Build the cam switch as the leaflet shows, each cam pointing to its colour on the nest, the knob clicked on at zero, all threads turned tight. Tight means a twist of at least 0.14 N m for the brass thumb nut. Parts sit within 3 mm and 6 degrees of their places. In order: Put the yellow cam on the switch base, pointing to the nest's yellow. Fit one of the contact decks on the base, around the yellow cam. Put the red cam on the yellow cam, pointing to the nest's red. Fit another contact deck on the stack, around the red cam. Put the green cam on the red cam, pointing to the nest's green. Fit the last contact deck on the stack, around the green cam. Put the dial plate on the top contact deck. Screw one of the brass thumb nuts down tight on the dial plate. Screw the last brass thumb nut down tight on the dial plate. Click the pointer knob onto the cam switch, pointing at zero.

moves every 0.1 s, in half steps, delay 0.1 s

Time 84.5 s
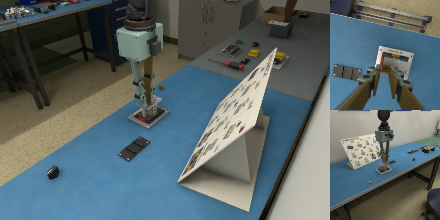C536 R483614417500600500554500584020e397457381

R500500500500514500500
R498502498500546500495
R497502495500572500500
R495502497500580500500
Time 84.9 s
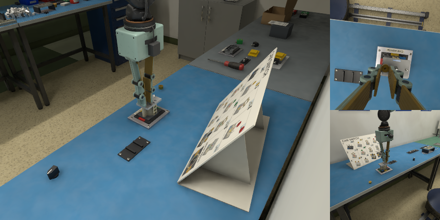C536 R483614417500600500567500574020e397457381

R495502497500580500500
R495502497500580502500
R494502499500580502500
R494502499500580502500
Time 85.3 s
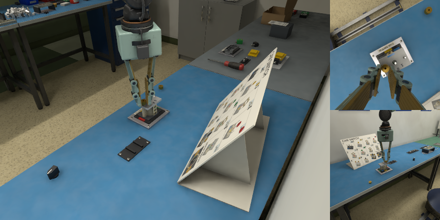C536 R481614416501600500598499521020e396456380

R494502501500578500500
R496502501500576500500
R495502503500576502500
R497502503500578502500
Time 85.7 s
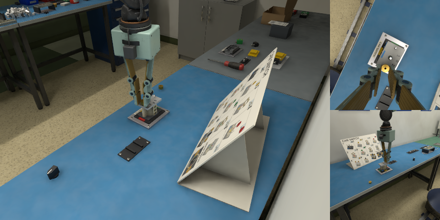C536 R480614416501600500592499462020e395455380

R497502503500578500500
R497502503502576500500
R497502503502576500500
R499502504500578500500
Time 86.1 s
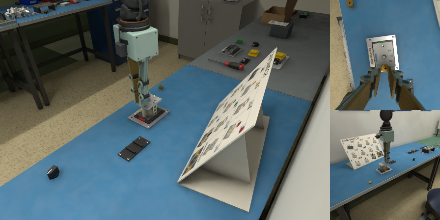C536 R479614417501600500555500416020e394455381

R499500506500578500500
R501500506502576502500
R501500504502576500500
R503500505500576500500
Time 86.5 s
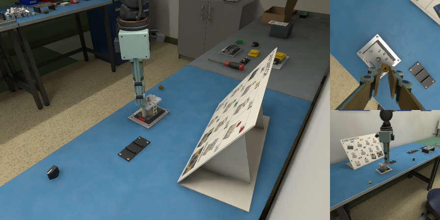C536 R479614418500600500498500400020e394455382

R503502505500578500500
R503502505502580500510
R502502502502556498505
R502500500500522498500
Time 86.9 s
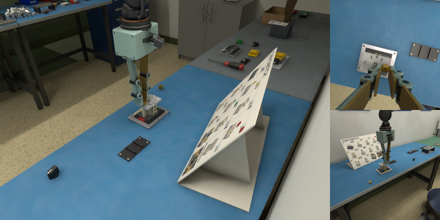C536 R479614420499600500442499419020e395456382

R500500500500504500500
R500500500500498500500
R498494498500476500500
R497484497500444500500
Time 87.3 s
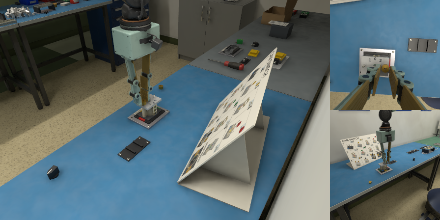C536 R480614420500600500434500425025e395456382

R497484495500426500500
R499492496500422500500
R501500494500422500500
R499500494500424500500
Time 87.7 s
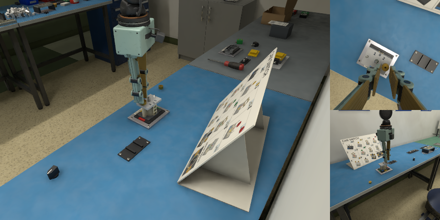C536 R479611419500600500479500402025e393454381

R499500494500424500500
R501500496500422500500
R503500497500422500500
R503500497498424500500
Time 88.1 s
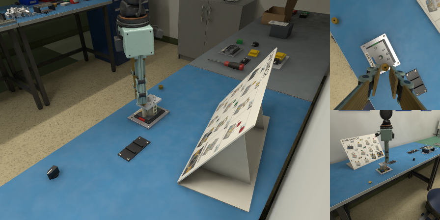C536 R479611417500600500537500407025e393454380

R503500497498424500500
R505500497500424500500
R505500497500424500500
R504500499500424500500
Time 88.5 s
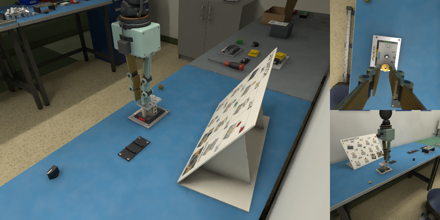C536 R480611417500600500583500444025e394454380

R504500499500424500500
R507500497500422500500
R506500501500420500500
R506500501500420498500
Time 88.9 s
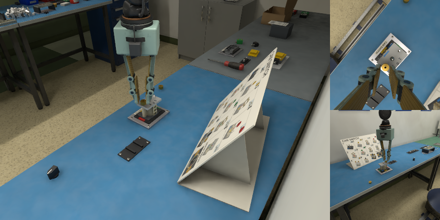C536 R481611416500600500600500500025e395455380

R506500501500420498500
R505500503500420500500
R505502505500420500500
R503506503500426500500
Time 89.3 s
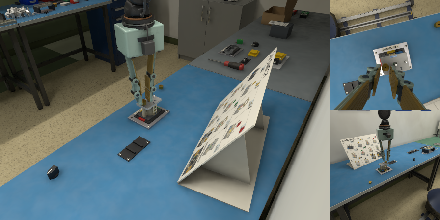C536 R482611417500600500581500559025e395456380

R502510500500454500500
R500514500500484500491
R500510500
hold
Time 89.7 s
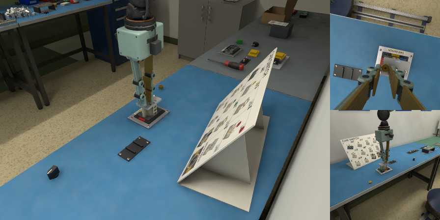C536 R483613417499600500554500584025e397457381

R500500500
hold
hold
R500500500500500498495
hold
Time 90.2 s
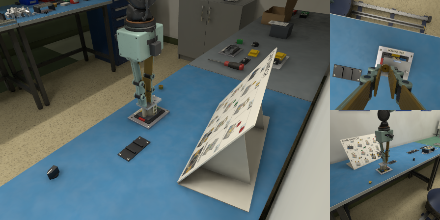C536 R483614417499600500555500584020e397457381

R500500500500500500500
hold
hold
R498500500500534500500
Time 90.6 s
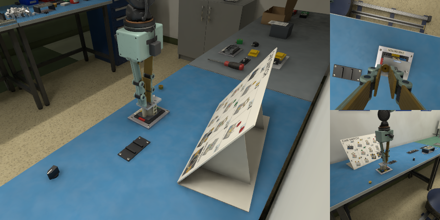C536 R483614417500600500555500584020e397457381

R497502497500570500500
R495502497500582500500
R495502497500580500500
R495502497500580502500
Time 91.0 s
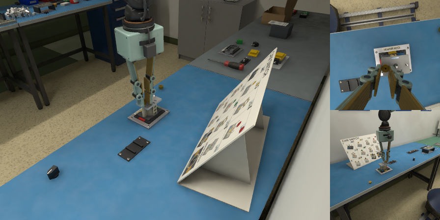C536 R482614417500600501584499554020e396456380

R494502499500580502500
R496502499500580502500
R496502501500578500500
R496502501500578500500
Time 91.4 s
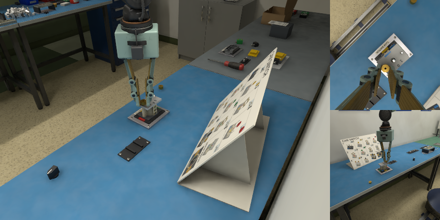C536 R481614416500600500600500495020e395456380

R495502503500578500500
R495502503500576502500
R497502503502576502500
R497502503502576500500
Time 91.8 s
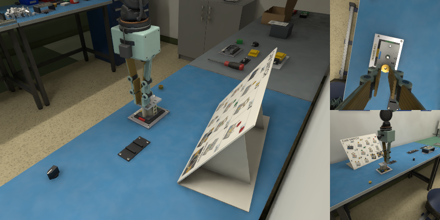C536 R480614417501600499580499440020e395455381

R497502503502576500500
R499500504500576500500
R499500504500578502500
R499500506500578500500
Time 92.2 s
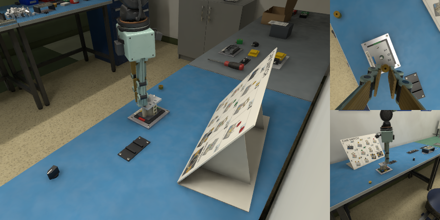C536 R479614418501600500533500405020e394455381

R501500506502576500500
R501500504502578500500
R503500505502578500500
R503502505500578500500
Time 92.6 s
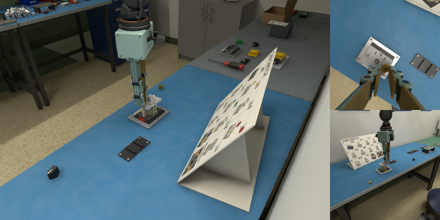C536 R479614419500600500473500404020e395456382

R503502505500564498510
R502502502500532498505
hold
R500500500500500500500
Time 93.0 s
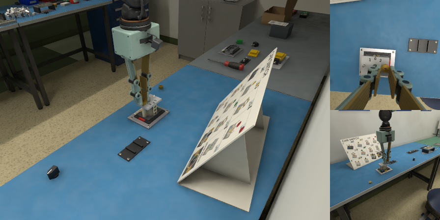C536 R480614420500600499434500425025e395456382

hold
hold
R498498498500488500500
R499488496500456500500
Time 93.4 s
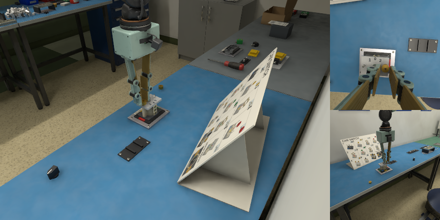C536 R480614420500600499434500425025e395456382

R497482495500432500500
R497486495500424500500
R499496496500422500500
R501500494500422500500
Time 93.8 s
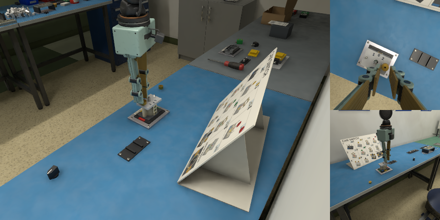C536 R479611419501600500473500404025e393454381

R501502494500424500500
R501500496500424500500
R501500496500422500500
R501500496498422500500
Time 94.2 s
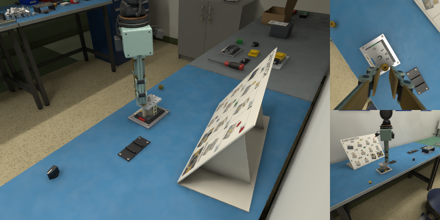C536 R479611418500600500532500405025e393454380

R503500497498424500500
R505500497500424500500
R505500495500422500500
R505500497500424500500
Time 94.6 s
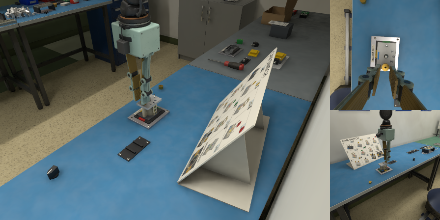C536 R480611417500600500579500439025e393454380

R504500499500424500500
R504500499500424500500
R506500501498422500500
R506500501498420500500
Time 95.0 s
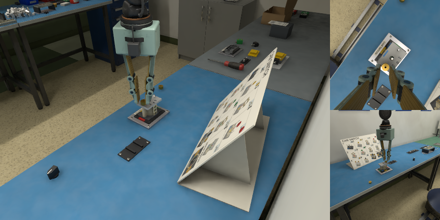C536 R481611416500600501600500494025e394455379

R506500501500420500500
R506500501500420500500
R505502503500420500500
R503504505500420500500
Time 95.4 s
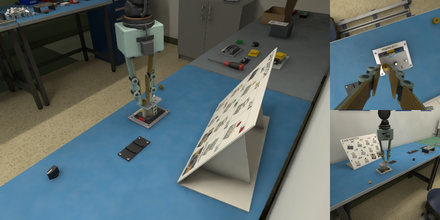C536 R482611416500600500584500554025e395456380

R502508502500440498500
R502514502500474498491
R500512500
R500506500
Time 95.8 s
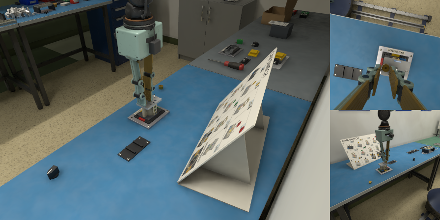C536 R483613417500600500554500584025e396456381

hold
hold
R500502500500522500494
R498502498500556500500
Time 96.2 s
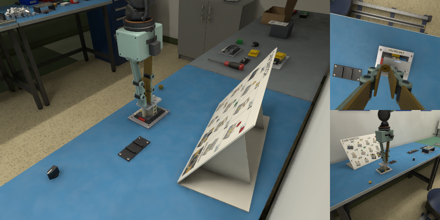C536 R483614417500600500555500584020e396457381

R497502497502576500500
R495502497502580500500
R495502497500582500500
R494502499500582502500
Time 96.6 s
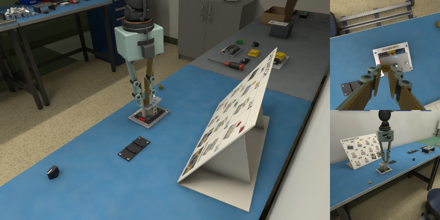C536 R482614417500600501589499546020e396456380

R496502499500580502500
R496502501500578502500
R496502501500576500500
R496502501500576500500
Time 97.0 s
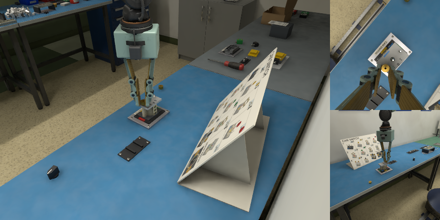C536 R481614416500600500599500486020e395456380

R495502503500576500500
R497502503500578502500
R497502503502578502500
R497502503502576500500
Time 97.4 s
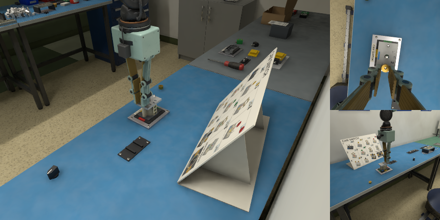C536 R480614417501600499574499433020e395455381

R497502503500576500500
R499502506500576500500
R501502506502578500500
R501502504502578500500
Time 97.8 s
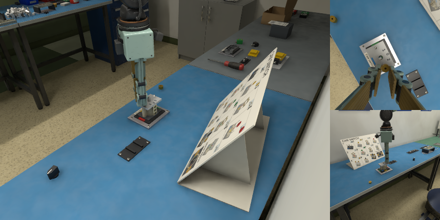C536 R479614418500600499524499403020e394455381

R501502504502576500500
R503502505502576500500
R503502505500578500500
R503502503500574500510
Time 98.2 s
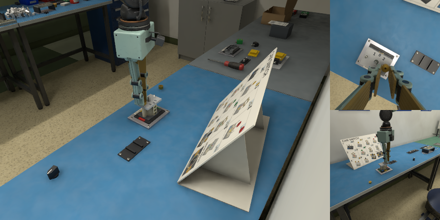C536 R479614419500600500465500406020e394456382

R502502502502546500504
R502502500502516500500
hold
hold
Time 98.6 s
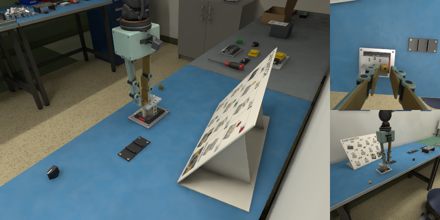C536 R480614420500600500434500425029e395456382

hold
hold
hold
R498490498500468500500
R497480495500434500500
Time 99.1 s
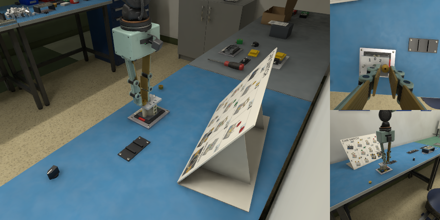C536 R480614420500600500437500423024e395456382

R497482495500422498500
R499494496500422500500
R499500494498424500500
R501502494500424500500
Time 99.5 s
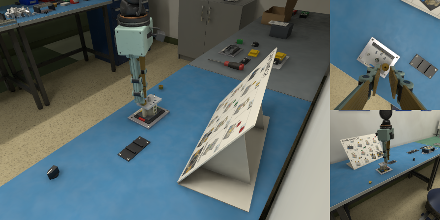C536 R479611419500600500491500400024e393454381

R499500496500424500500
R501500494500422500500
R501500496500422500500
R503500495498424500500
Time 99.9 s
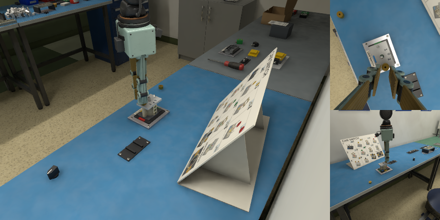C536 R479611417500600500548500412024e393454380

R505500497498424500500
R504500499500424500500
R505500497500424500500
R505500497500422500500
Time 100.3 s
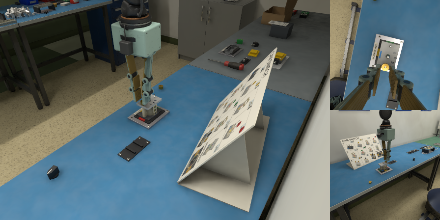C536 R480611417500600500589500454024e394454380

R504500499500422500500
R506500501500422500500
R506500501500422500500
R506500501500420498500
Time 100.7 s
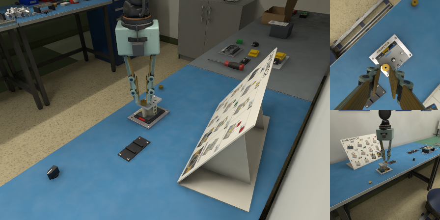C536 R481611416500600500599500513024e395455380

R506500501500420498500
R505500503500420500500
R505504503500420500500
R503508503500432500500
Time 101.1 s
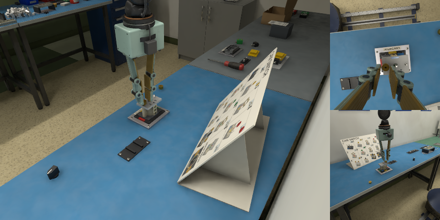C536 R483611417500600500573500568024e395456380

R500512502500464500500
R500514500500490500492
R500508500
R500502500
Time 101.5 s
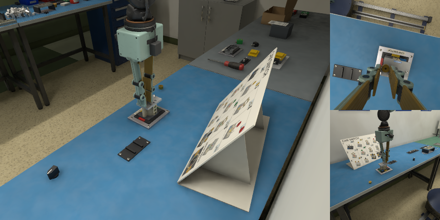C536 R483614417499600500554500584022e397457381

hold
R500500500500514500500
R498502498500546500494
R497502497500572500500
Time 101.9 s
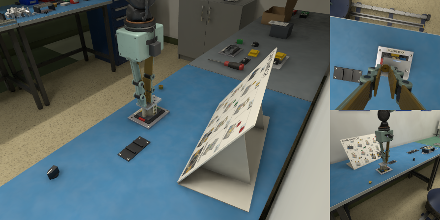C536 R483614417499600500562500579020e397457381

R495502497500580500500
R495502497500582500500
R495502497500580500500
R494502499500578500500
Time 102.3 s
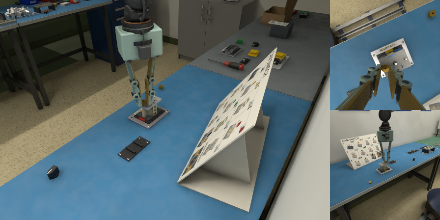C536 R482614416500600501596499528020e396456380

R496502501500576502500
R496502501500576502500
R496502501500578502500
R496502501500578500500
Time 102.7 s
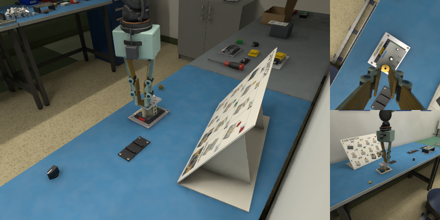C536 R480614416500600500595500470020e395456380

R495502503500578500500
R497502503500578500500
R497502503502578500500
R497502503502576500500
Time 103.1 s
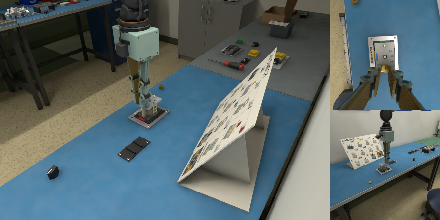C536 R479614417501600500561499421020e394455381

R499502506502576502500
R499502506500578502500
R499502504500578500500
R501502504502578498500
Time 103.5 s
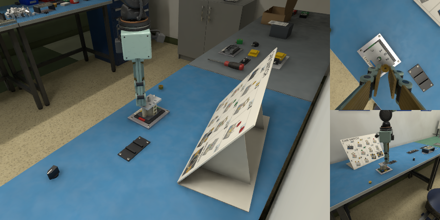C536 R479614418500600499506499400020e395456381

R501502504502578500500
R503502505500578502500
R503500505500578500500
R503500503500560500500
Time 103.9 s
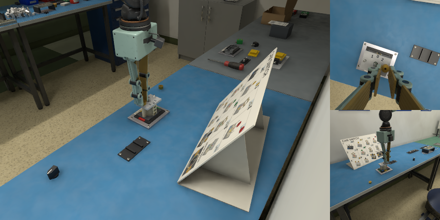C536 R479614419500600499448499414020e395456382

R502502500500528498500
hold
hold
hold
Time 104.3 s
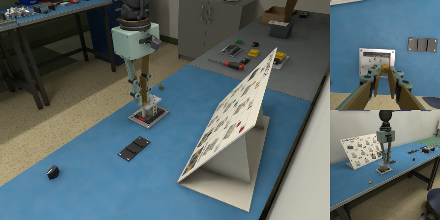C536 R480614420500600499433500426020e395456382

R502500500502516500500
R502500500502528500500
R502500500500520500500
hold
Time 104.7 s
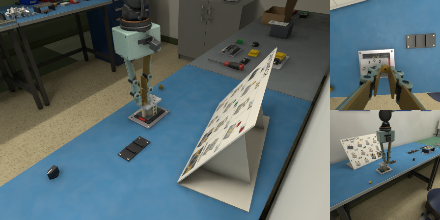C536 R480614420500600500424500435020e395456382

R500500502500502500500
hold
R500500500500502500510
R500500500500500500504
hold
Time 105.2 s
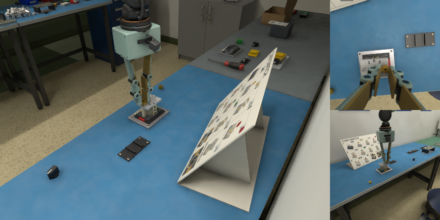C536 R480614420500600500423500436021e395456382

hold
hold
hold
R500498500
R500482500
